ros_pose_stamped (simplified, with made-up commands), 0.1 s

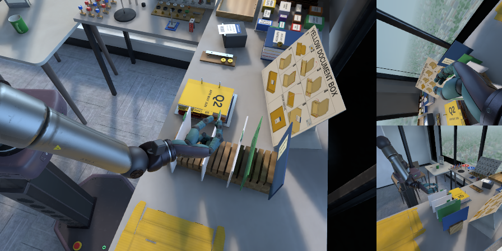R 630 37 326, 47 88 6, 82 -42 -38, 9, tips 15 35 125, 23 59 126, 7 59 126, -10 40 66, -22 39 59. Base. Camera 589 -329 882, -4 54 -84, 100 5 -2
pose: {position: {x: 0.6298, y: 0.0372, z: 0.3262}, orientation: {x: -0.646, y: -0.230, z: -0.539, w: 0.489}}
gripper: {position: 0.0092}
thumb: {thumb_x: 0.0151, thumb_y: 0.0348, thumb_z: 0.1245}
index: {index_x: 0.0233, index_y: 0.0586, index_z: 0.1259}
middle: {middle_x: 0.0067, middle_y: 0.0594, middle_z: 0.1256}
ring: {ring_x: -0.0099, ring_y: 0.0398, ring_z: 0.0660}
little: {little_x: -0.0216, little_y: 0.0392, little_z: 0.0593}
base: {forward: 0.0000, left: 0.0000, turn_left: 0.000}

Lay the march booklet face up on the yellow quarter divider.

pose: {position: {x: 0.6490, y: -0.0341, z: 0.2916}, orientation: {x: -0.629, y: -0.349, z: -0.544, w: 0.432}}
gripper: {position: 0.0093}
thumb: {thumb_x: 0.0153, thumb_y: 0.0344, thumb_z: 0.1242}
middle: {middle_x: 0.0067, middle_y: 0.0597, middle_z: 0.1252}
ring: {ring_x: -0.0100, ring_y: 0.0402, ring_z: 0.0659}
little: {little_x: -0.0213, little_y: 0.0391, little_z: 0.0596}
base: {forward: 0.0001, left: 0.0001, turn_left: 0.000}
